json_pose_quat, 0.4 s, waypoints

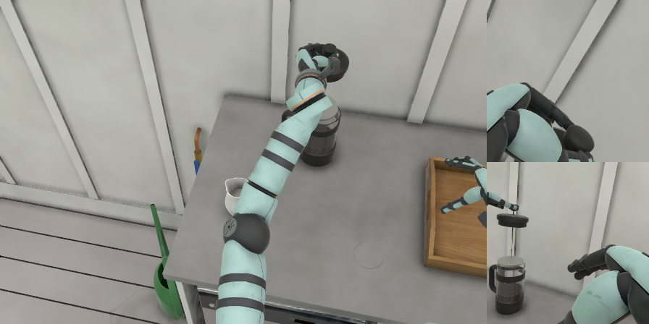R 547 -85 302, 25 67 -70, 95 -2 31, 81, tips 13 -10 103, 18 89 104, 3 90 105. L 817 195 374, 82 -53 -23, -54 -84 0, 16, tips 12 -18 105, 12 -56 105, 6 -37 55. Camera -116 155 1160, 59 16 -79, 22 -97 -3
{"right": {"position": [0.547, -0.085, 0.302], "rotation": [0.145, -0.618, -0.684, -0.360], "gripper": 0.081, "thumb": [0.013, -0.010, 0.103], "index": [0.018, 0.089, 0.104], "middle": [0.003, 0.090, 0.105]}, "left": {"position": [0.817, 0.195, 0.374], "rotation": [0.175, 0.752, -0.223, 0.595], "gripper": 0.016, "thumb": [0.012, -0.018, 0.105], "index": [0.012, -0.056, 0.105], "middle": [0.006, -0.037, 0.055]}}

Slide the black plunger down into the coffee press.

{"left": {"position": [0.816, 0.195, 0.372], "gripper": 0.001, "thumb": [0.014, -0.025, 0.103], "index": [0.013, -0.049, 0.103], "middle": [0.005, -0.037, 0.055]}}
